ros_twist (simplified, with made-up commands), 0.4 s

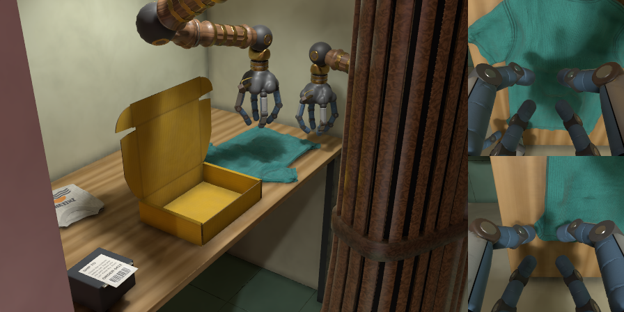R 580 -228 79, 0 0 -100, 96 -29 0, 46, tips 0 -33 179, 33 0 179, 0 33 179, -33 0 179. L 564 30 168, 1 0 -100, 27 96 0, 48, tips 0 34 179, 33 0 178, 0 -34 179, -33 0 179. Base. Camera -875 864 829, 80 -41 -43, -46 -89 -1

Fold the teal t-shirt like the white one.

right_twist: {linear: {x: 0.014, y: 0.025, z: 0.024}, angular: {x: 0.00, y: 0.00, z: 0.00}}
right_gripper: {position: 0.046}
right_thumb: {thumb_x: 0.000, thumb_y: 0.000, thumb_z: 0.000}
right_index: {index_x: 0.000, index_y: 0.000, index_z: 0.000}
right_middle: {middle_x: 0.000, middle_y: 0.000, middle_z: 0.000}
right_ring: {ring_x: 0.000, ring_y: 0.000, ring_z: 0.000}
left_twist: {linear: {x: -0.090, y: 0.026, z: 0.050}, angular: {x: 0.00, y: 0.01, z: -0.03}}
left_gripper: {position: 0.048}
left_thumb: {thumb_x: 0.000, thumb_y: 0.000, thumb_z: 0.000}
left_index: {index_x: 0.000, index_y: 0.000, index_z: 0.000}
left_middle: {middle_x: 0.000, middle_y: 0.000, middle_z: 0.000}
left_ring: {ring_x: 0.000, ring_y: 0.000, ring_z: 0.000}
cmd_vel: {linear: {x: 0.000, y: 0.000}, angular: {z: 0.000}}
